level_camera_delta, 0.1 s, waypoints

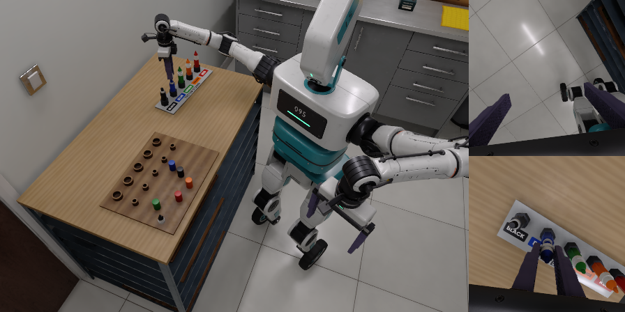R -287 993 1295, 0 100 0, 7 0 100, 24. L 272 821 411, 0 100 0, -67 0 74, 128. Base. Camera 1129, 1 78 63, 100 -1 0

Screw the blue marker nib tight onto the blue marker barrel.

R500503501500501500495 L500501500 B500500500
